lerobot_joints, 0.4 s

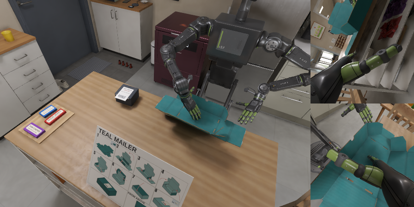R joints 70 24 -79 70 90 -81 -43, 487 -102 879, -18 -35 -92, -2 94 -35, 96, tips 123 19 41, 27 144 97, 5 155 99, -18 145 97, -38 123 85. L joints 1 75 -64 133 -31 -54 72, 297 283 800, 30 25 -92, -89 43 -18, 96, tips 123 -19 41, 27 -145 96, 4 -154 101, -18 -145 98, -38 -123 85. Torso joints 459. Base. Camera 1264 99 1702, -62 -33 -71, -50 87 3
{"right_j1.pos": 69.6, "right_j2.pos": 23.7, "right_j3.pos": -78.8, "right_j4.pos": 70.4, "right_j5.pos": 90.0, "right_j6.pos": -81.0, "right_j7.pos": -42.9, "right_grip.pos": 100, "right_thumb_x.pos": 123.2, "right_thumb_y.pos": 19.0, "right_thumb_z.pos": 41.2, "right_index_x.pos": 26.6, "right_index_y.pos": 144.0, "right_index_z.pos": 96.6, "right_middle_x.pos": 4.7, "right_middle_y.pos": 155.5, "right_middle_z.pos": 99.5, "right_ring_x.pos": -17.9, "right_ring_y.pos": 145.1, "right_ring_z.pos": 96.8, "right_little_x.pos": -38.3, "right_little_y.pos": 123.1, "right_little_z.pos": 84.5, "left_j1.pos": 0.7, "left_j2.pos": 75.3, "left_j3.pos": -64.4, "left_j4.pos": 132.5, "left_j5.pos": -31.4, "left_j6.pos": -53.6, "left_j7.pos": 71.7, "left_grip.pos": 100, "left_thumb_x.pos": 123.3, "left_thumb_y.pos": -18.9, "left_thumb_z.pos": 41.1, "left_index_x.pos": 26.6, "left_index_y.pos": -144.6, "left_index_z.pos": 95.8, "left_middle_x.pos": 4.4, "left_middle_y.pos": -153.7, "left_middle_z.pos": 101.4, "left_ring_x.pos": -17.6, "left_ring_y.pos": -144.8, "left_ring_z.pos": 97.7, "left_little_x.pos": -38.0, "left_little_y.pos": -123.4, "left_little_z.pos": 84.7, "t1.pos": 459.2, "forward.pos": 0.0, "left.pos": 0.0, "turn_left.pos": 0.0}

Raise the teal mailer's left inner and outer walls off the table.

{"right_j1.pos": 69.9, "right_j2.pos": 22.4, "right_j3.pos": -80.3, "right_j4.pos": 69.4, "right_j5.pos": 88.8, "right_j6.pos": -82.2, "right_j7.pos": -41.9, "right_grip.pos": 100, "right_thumb_x.pos": 123.2, "right_thumb_y.pos": 19.0, "right_thumb_z.pos": 41.2, "right_index_x.pos": 26.5, "right_index_y.pos": 144.0, "right_index_z.pos": 96.6, "right_middle_x.pos": 1.8, "right_middle_y.pos": 142.7, "right_middle_z.pos": 112.4, "right_ring_x.pos": -16.9, "right_ring_y.pos": 144.5, "right_ring_z.pos": 98.7, "right_little_x.pos": -38.3, "right_little_y.pos": 123.0, "right_little_z.pos": 84.6, "left_j1.pos": 5.5, "left_j2.pos": 69.6, "left_j3.pos": -62.8, "left_j4.pos": 127.1, "left_j5.pos": -25.8, "left_j6.pos": -52.0, "left_j7.pos": 66.1, "left_grip.pos": 100, "left_thumb_x.pos": 123.8, "left_thumb_y.pos": -18.9, "left_thumb_z.pos": 41.2, "left_index_x.pos": 26.7, "left_index_y.pos": -146.2, "left_index_z.pos": 93.6, "left_middle_x.pos": 4.4, "left_middle_y.pos": -153.7, "left_middle_z.pos": 101.5, "left_ring_x.pos": -17.7, "left_ring_y.pos": -144.9, "left_ring_z.pos": 97.6, "left_little_x.pos": -38.0, "left_little_y.pos": -123.4, "left_little_z.pos": 84.7, "t1.pos": 459.0, "forward.pos": 0.0, "left.pos": 0.0, "turn_left.pos": 0.0}
